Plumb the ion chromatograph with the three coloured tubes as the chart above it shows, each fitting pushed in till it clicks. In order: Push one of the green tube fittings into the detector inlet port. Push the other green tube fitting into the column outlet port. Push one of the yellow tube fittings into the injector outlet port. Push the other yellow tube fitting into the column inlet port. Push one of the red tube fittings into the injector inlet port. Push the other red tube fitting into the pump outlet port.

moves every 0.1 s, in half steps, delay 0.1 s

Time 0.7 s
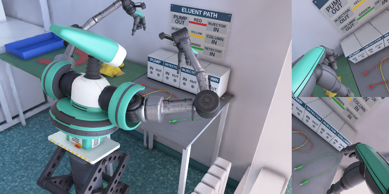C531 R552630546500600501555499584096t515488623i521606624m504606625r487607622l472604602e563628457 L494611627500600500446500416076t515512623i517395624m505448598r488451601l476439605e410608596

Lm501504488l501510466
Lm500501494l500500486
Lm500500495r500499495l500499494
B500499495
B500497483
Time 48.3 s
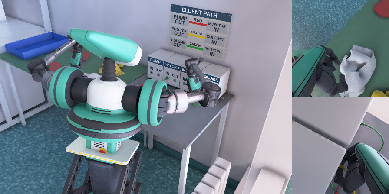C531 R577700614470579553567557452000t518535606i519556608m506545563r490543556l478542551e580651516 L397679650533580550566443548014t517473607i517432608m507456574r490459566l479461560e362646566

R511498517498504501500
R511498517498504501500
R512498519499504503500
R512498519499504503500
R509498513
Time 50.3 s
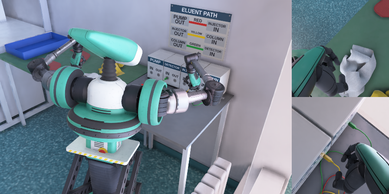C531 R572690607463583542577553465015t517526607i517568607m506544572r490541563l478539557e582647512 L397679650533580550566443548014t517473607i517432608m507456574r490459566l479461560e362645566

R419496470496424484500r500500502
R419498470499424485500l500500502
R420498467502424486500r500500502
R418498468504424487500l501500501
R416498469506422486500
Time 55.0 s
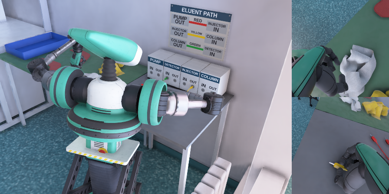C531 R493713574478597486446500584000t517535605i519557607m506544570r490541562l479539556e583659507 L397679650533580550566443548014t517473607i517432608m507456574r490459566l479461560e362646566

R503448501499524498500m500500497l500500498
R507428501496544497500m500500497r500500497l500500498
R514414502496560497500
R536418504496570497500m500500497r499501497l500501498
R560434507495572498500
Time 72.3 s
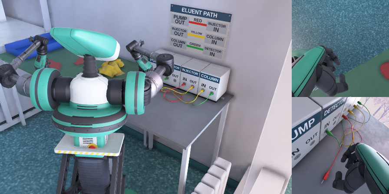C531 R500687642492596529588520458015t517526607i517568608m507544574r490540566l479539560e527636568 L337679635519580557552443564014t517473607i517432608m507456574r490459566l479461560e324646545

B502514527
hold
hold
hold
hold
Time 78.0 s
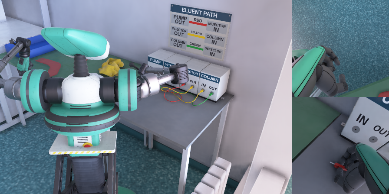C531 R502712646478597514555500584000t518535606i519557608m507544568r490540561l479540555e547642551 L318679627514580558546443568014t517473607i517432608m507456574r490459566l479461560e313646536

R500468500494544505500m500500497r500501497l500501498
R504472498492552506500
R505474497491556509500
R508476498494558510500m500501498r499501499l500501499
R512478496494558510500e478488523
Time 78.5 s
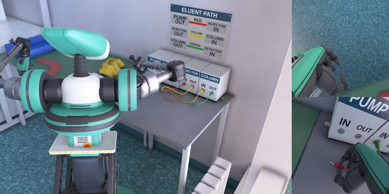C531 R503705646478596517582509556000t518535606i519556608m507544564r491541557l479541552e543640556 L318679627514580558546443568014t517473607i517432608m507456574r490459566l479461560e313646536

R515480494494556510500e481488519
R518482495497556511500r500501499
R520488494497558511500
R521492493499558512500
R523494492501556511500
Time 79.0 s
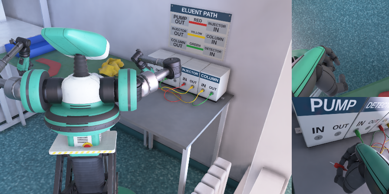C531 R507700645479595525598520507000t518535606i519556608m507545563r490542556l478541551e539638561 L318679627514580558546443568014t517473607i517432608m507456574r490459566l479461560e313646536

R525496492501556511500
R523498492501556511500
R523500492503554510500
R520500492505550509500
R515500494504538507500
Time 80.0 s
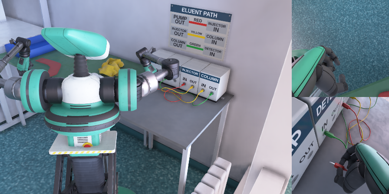C531 R516700643489591540575534443000t518535606i519556608m507545563r490542556l478541551e537641563 L318679627514580558546443568014t517473607i517432608m507456574r490459566l479461560e313646536

R509500513
R517500527
R525500539498500501500
R527498542497500504500
R523498535
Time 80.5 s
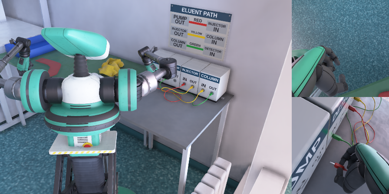C531 R520700649488591539575534443000t518535606i519556608m507545563r490542556l478541551e534641565 L318679627514580558546443568014t517473607i517432608m507456574r490459566l479461560e313646536

R517498525
R513498516
R511498512
hold
hold
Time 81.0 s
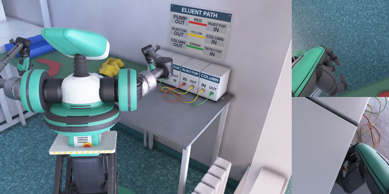C531 R523700654487591539574534443000t518535606i518556608m507545563r490542556l478541551e529641568 L318679626514580558546443568014t517473607i517432608m507456574r490459566l479461560e313646536

hold
R506500508500502500500
R509498513500504500500
R511498517498504501500
R511498517498504501500
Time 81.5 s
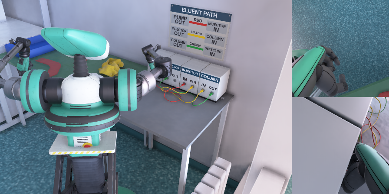C531 R524700655488592538573534441000t517536606i518557608m507545563r490542556l478541551e528641569 L318679626514580558546443568014t517473607i517432608m507456574r490459566l479461560e313646536

R512500519500504500500
R512500519500504500500
R511500517
hold
hold
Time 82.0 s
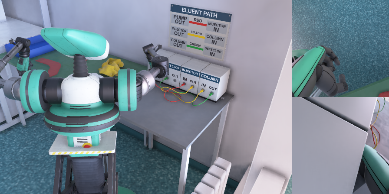C531 R525699657488592537572534439000t515536605i518557609m507545563r490542556l478541551e524642572 L318679626514580558546443568014t517473607i517432608m507456574r490459566l479461560e313646536

R502500504t504517490i504482487
R496500497t501506497i501493496
R495500496500500500500t500499500i500501500
R495498496
R496494493t500498500i500502500
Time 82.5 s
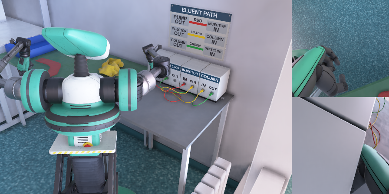C531 R525700657489592538571534439001t516536605i518558609m507545563r490542556l478541551e526641571 L318679627514580558546443568014t517473607i517432608m507456574r490459566l479461560e313646536

R494486489t500497501i500502500
R493476483t500494500i499507499m500500502r500499501l500499501
R492464475t500491501i498510498m500499506r500497503l500499504
R480448461t501494501i499507499m500498507r500498506l500499503
R467432450i500502500m499499507l501499506e532466474
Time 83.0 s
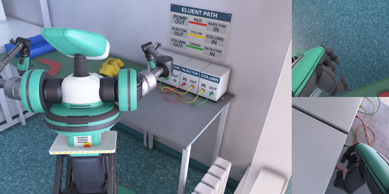C531 R523694652489592538572534439013t516527606i517567608m507544567r490540558l478540554e529639568 L318679627514580558546443568014t517473607i517432608m507456574r490459566l479461560e313646536

R455422444t501500500m499500505r500500503
R449422445m500500504r500500502l501499504
R458440459m500500502r500500502e510472486
R473460474r500500502e503470492
R486482487r500500502
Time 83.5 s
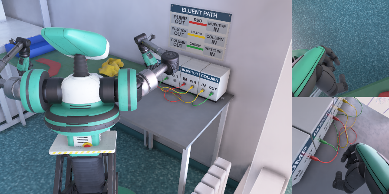C531 R512676640489592539572534439014t517526606i517568608m506543574r490540564l479539559e536631563 L318679626514580558546443568014t517473607i517432608m507456574r490459566l479461560e313646536

hold
hold
R500498500
hold
hold
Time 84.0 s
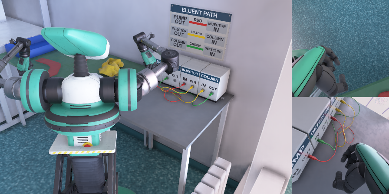C531 R511675639489592538571534439014t517527606i517568608m506543574r490540565l479539560e536629562 L318679627514580558546443568014t517473607i517432608m507456574r490459566l479461560e313646536

hold
hold
hold
hold
hold
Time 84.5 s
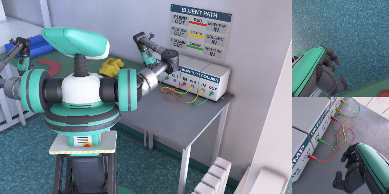C531 R511675639489592538572534439014t517527606i517568608m506543574r490540565l479539560e536629562 L318679627514580558546443568014t517473607i517432608m507456574r490459566l479461560e313646536

hold
hold
hold
hold
hold
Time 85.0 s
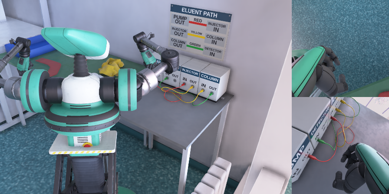C531 R511675639489592538572534439014t517527606i517568608m506543574r490540565l479539560e536629562 L318679627514580558546443568014t517473607i517432608m507456574r490459566l479461560e313646536

done
